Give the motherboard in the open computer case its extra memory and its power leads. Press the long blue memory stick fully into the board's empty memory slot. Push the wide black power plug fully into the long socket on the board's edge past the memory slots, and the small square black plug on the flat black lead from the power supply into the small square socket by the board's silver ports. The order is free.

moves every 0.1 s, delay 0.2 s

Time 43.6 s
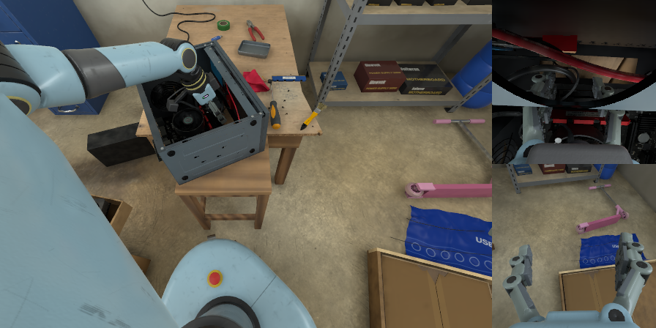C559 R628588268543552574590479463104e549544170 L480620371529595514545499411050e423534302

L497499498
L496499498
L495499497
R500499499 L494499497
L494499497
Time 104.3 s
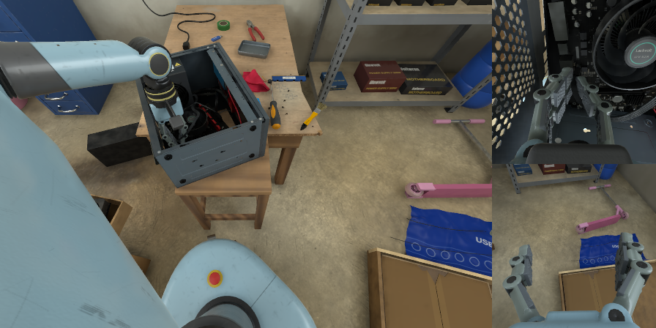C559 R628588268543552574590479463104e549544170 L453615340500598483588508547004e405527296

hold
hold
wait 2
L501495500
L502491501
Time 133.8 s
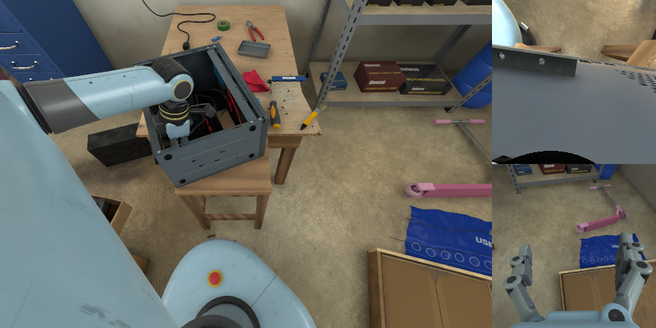C558 R628588268542552574590479463104e549544170 L452620333478597488450500587010e415535286

L497505501500500501505
hold
hold
L498501501
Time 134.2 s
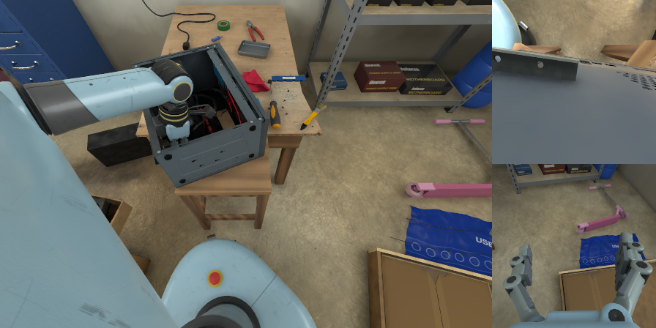C558 R628588268542552574590479463104e549544170 L452621333478597488450500587008e415535286

L499498500501500500510
L500495501
L500493501500501500500
L501493500499501500490
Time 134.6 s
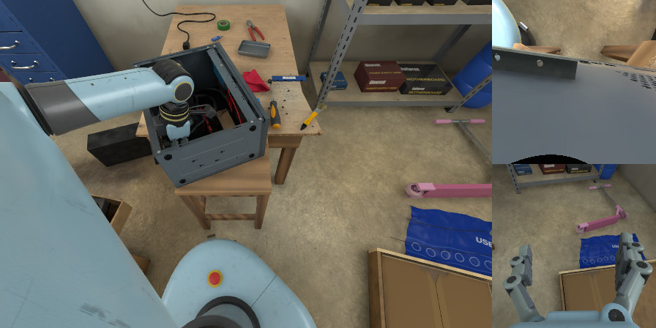C559 R628588268543552574590479463104e549544170 L452620333478597489450499587019e414535286

L501494499500500500493
L501496499
hold
hold
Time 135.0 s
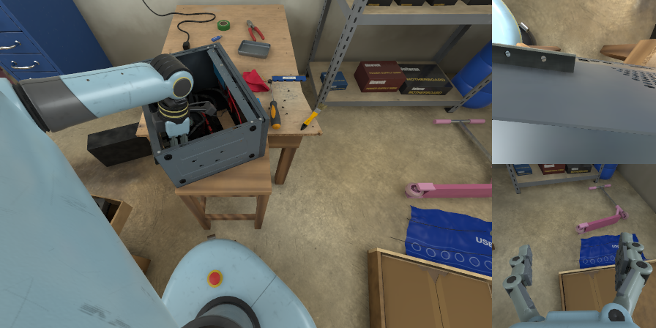C559 R629588268543552574590479463104e549544170 L453617333478597489450499587016e413534286

hold
hold
L500500500500500500495
L501501499500500500490
hold
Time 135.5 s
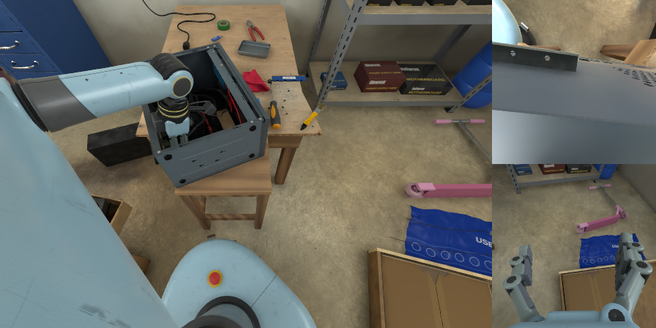C559 R628588268543552574590479463104e549544170 L453617333478597488450499587017e413534286

hold
hold
hold
hold
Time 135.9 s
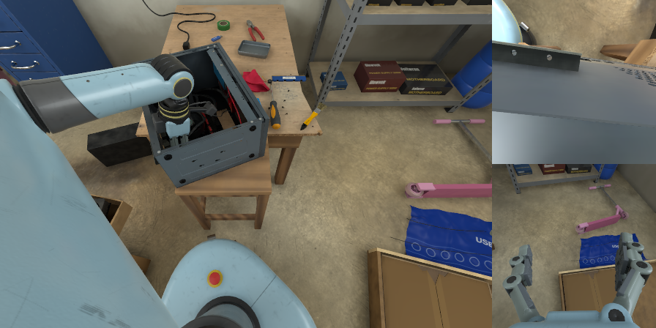C559 R628588268543552574590479463104e549544170 L453618333478597488450499587013e414535286

L500500500500500500495
hold
L500500499
hold
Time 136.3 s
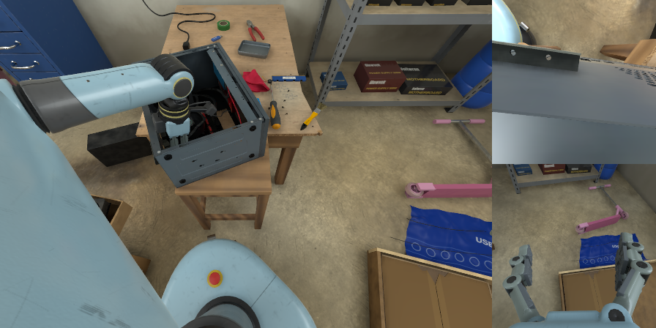C559 R629588268543552574590479463104e549544170 L453618333478597488450499587004e414535286

hold
L500500499
hold
L500501498
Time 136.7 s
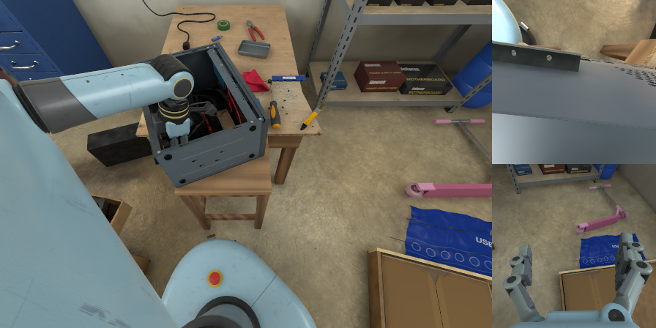C559 R629588268543552574590479463104e549544170 L453618333478597488450499587004e414535286

hold
hold
hold
hold
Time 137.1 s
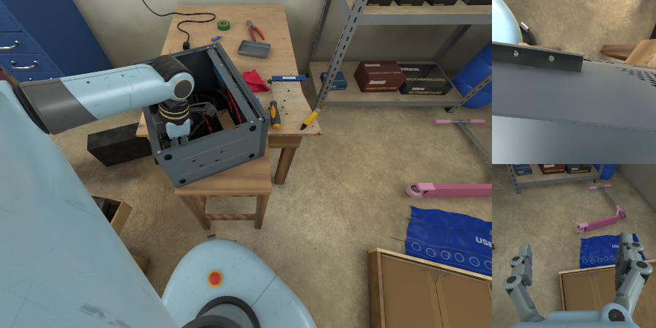C559 R628588268543552574590479463104e549544170 L453618332478597489451499587004e414535285

L500502499
L500503499
L499504499
L499505499
L499506499
L499507499
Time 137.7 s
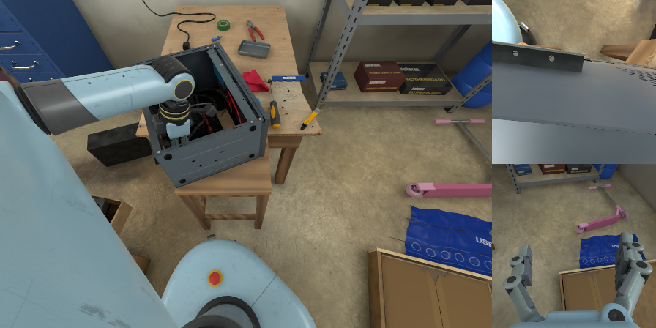C559 R629588268543552574590479463104e549544170 L453618332477597489450499587004e414535285

L498509499
L498509499
L498509499
hold
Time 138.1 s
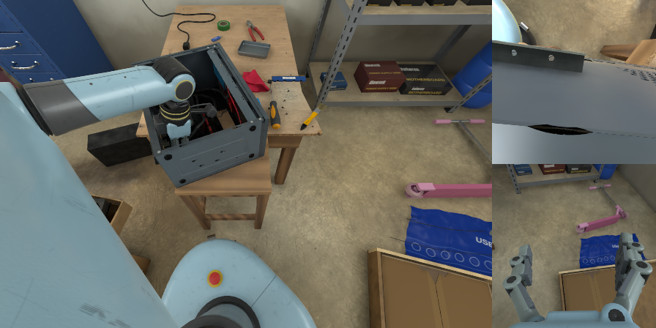C558 R628588268542552574590479463104e549544170 L453619333477597489451499587003e415535285

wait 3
L498511499
L498512498
L498513498
hold
L497514498
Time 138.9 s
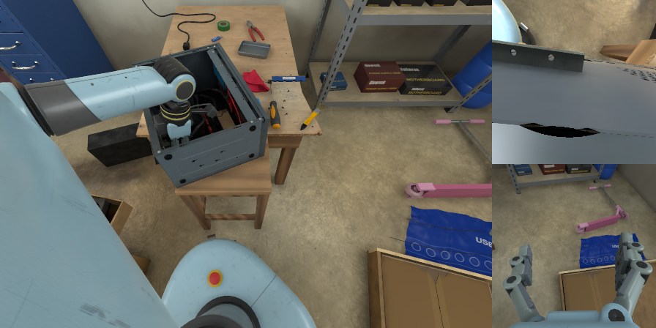C558 R628588268542552574590479463104e549544170 L453619333477597489451498587003e415536286

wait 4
L498511499
L498508499
L498505499
L499502499
L499501499
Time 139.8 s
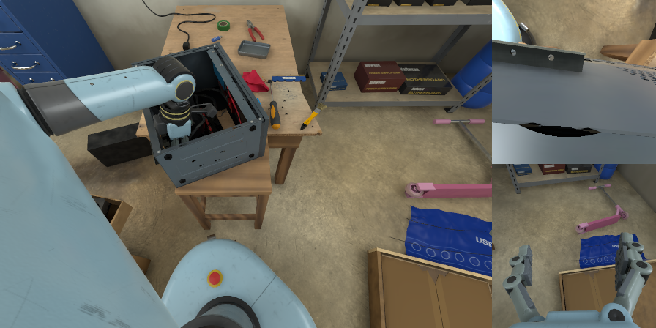C558 R628588268542552574590479463104e549544170 L453619333477597488450499587003e414535286

L499500499
L499499499
hold
hold
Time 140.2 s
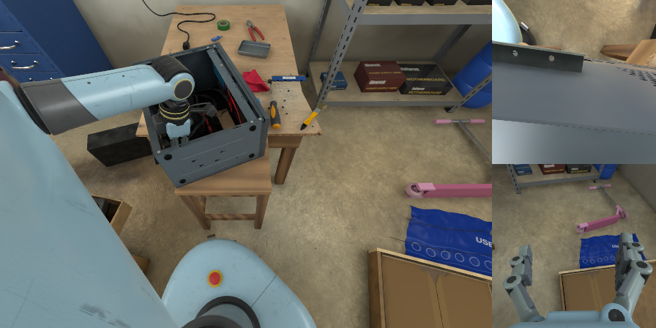C559 R628588268543552574590479463104e549544170 L453618332478597489450499587004e414535285

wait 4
L499499500
L499498500
hold
hold
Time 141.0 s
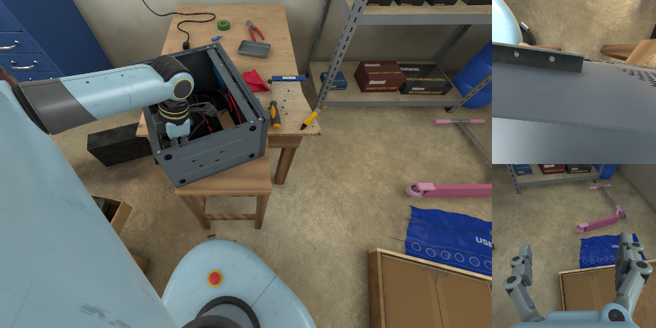C559 R628588268543552574590479463104e549544170 L453618332478597488450499587004e413535285

hold
hold
L500499499
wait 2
L499499500499500500510
L499500500
L499500500500500500500
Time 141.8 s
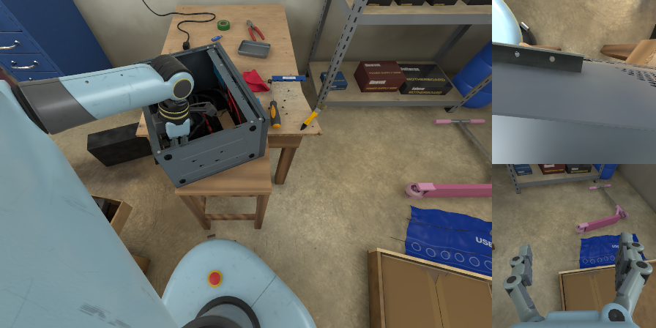C559 R629588268543552574590479463104e549544170 L453618332478597488450499587007e414535285

L500499500500500500506
L500497500500501500500
L500495500500502501500
L500491500499502502500
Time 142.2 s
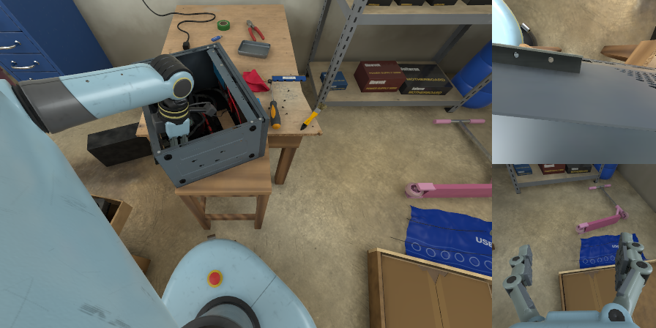C559 R628588268543552574590479463104e549544170 L453617332478597488451500587020e413535286

L500485500498502503500
L501481500
L501481500500501501503
L500488500
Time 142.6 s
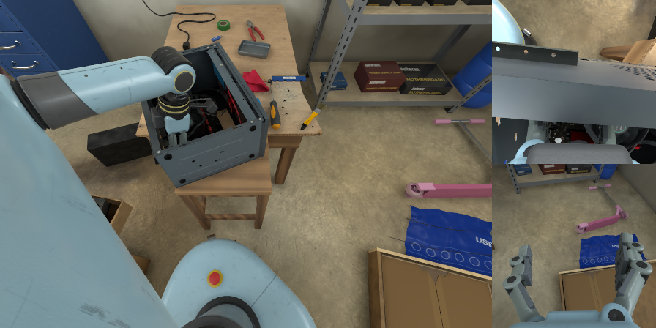C559 R629588268543552574590479463104e549544170 L453611332474596487453500588020e413534287

hold
hold
hold
hold
L502491504501503498500
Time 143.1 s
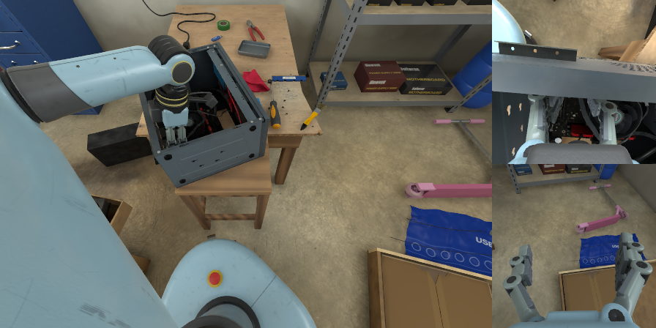C559 R629588268543552574590479463104e549544170 L453609332474596487454499589023e412533287

L504483510502506496500
L506483519503511495500
L508488527503515495500
L509492532504517495500
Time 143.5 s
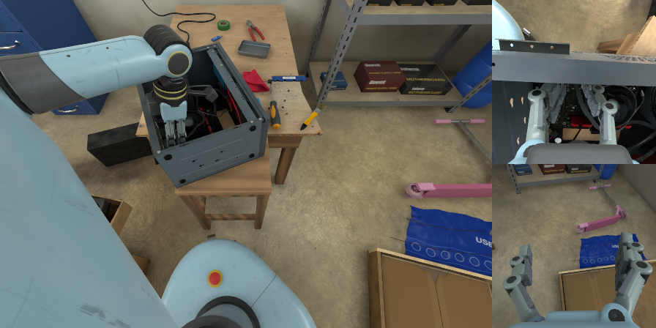C559 R628588268543552574590479463104e549544170 L455603338478597493464498593023e409531291

L508495533505517495500
L508496534505516495500
L509497534505516495500
L509497534505517495500
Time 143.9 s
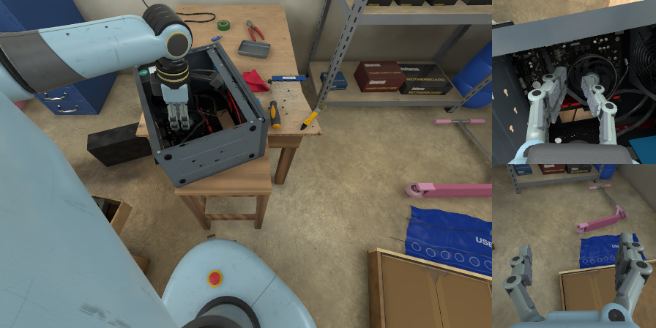C559 R628588268543552574590479463104e549544170 L459601352485599504487494599023e409529297

L508497532505517495500
L507496527504514496500
L505497519503510497500
L503499510502505498500
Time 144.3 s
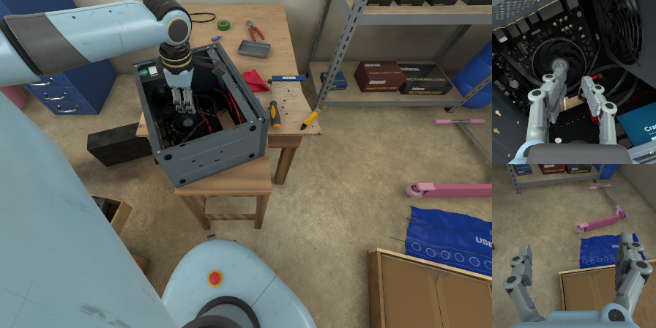C559 R628588268543552574590479463104e549544170 L462600365493599512509489599023e410527303

hold
hold
hold
L501501500497501500497
L503504500494503499500
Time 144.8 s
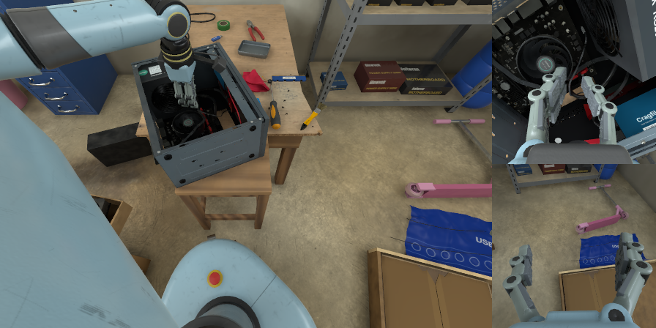C559 R629588268543552574590479463104e549544170 L462600366494599513511487599023e410527304

L506506499490505498500
L507508499487507497500
L508509499485507497500
L509509499485507497497
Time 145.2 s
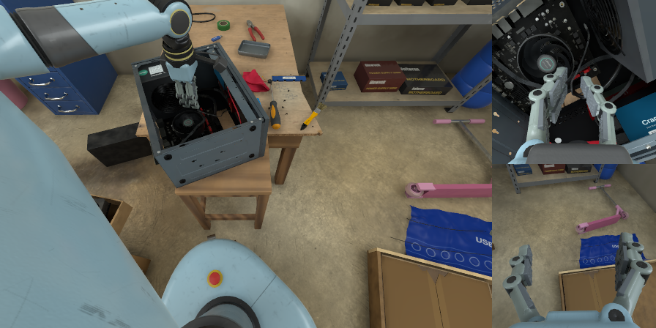C559 R628588268543552574590479463104e549544170 L464602366497600500518500598020e415528307

L509508499486507498500
L508508499486507498500
L506507499488506498500
L505505500492505498500
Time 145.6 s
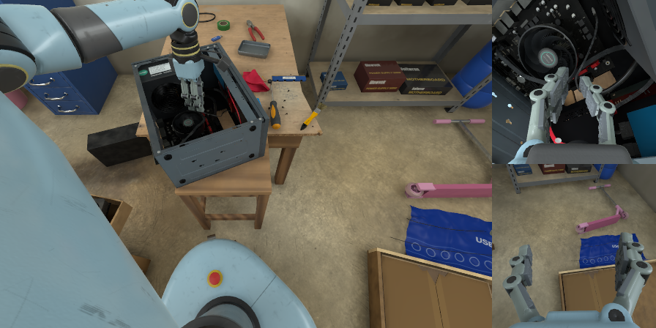C559 R628588268543552574590479463104e549544170 L468606365500598479528520594017e426530313

L503502500496502499500
hold
hold
hold
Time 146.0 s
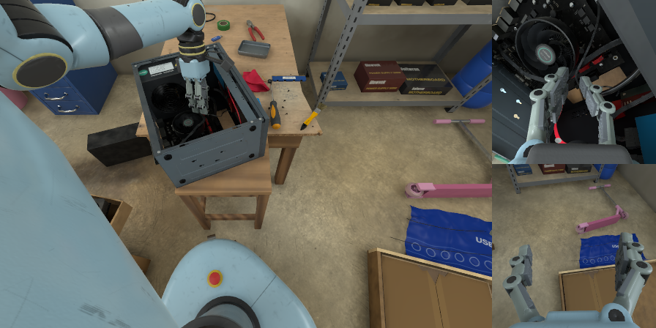C559 R628588268543552574590479463104e549544170 L469608365501596471533527591017e431530316

L499503499
L499506499
L500508499
L500507500
hold
